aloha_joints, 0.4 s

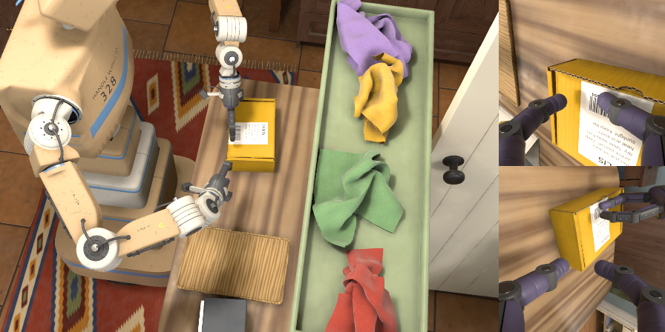R joints 66 56 -60 97 -61 22 51, 434 -193 163, 12 78 -62, 10 61 79, 24, tips 0 -21 146, 0 20 146. L joints 80 17 -85 92 -56 -7 80, 419 -20 94, 11 -56 -82, -16 80 -57, 29, tips 0 23 146, 0 -22 147. Torso joints 466. Base. Camera 584 -960 1646, -6 48 -88, 99 14 1
[1.395, 0.294, -1.491, 1.599, -0.981, -0.122, 1.397, 0.23, 0.000, 0.023, 0.146, 0.000, -0.022, 0.147, 1.156, 0.973, -1.049, 1.691, -1.063, 0.388, 0.890, 0.19, 0.000, -0.021, 0.146, 0.000, 0.020, 0.146, 0.466, 0.000, 0.000, 0.000]

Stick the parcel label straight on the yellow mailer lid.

[1.392, 0.294, -1.490, 1.596, -0.981, -0.122, 1.392, 0.24, 0.000, 0.024, 0.146, 0.000, -0.023, 0.147, 1.157, 0.972, -1.049, 1.689, -1.063, 0.389, 0.890, 0.19, 0.000, -0.021, 0.146, 0.000, 0.020, 0.146, 0.466, 0.000, 0.000, 0.000]
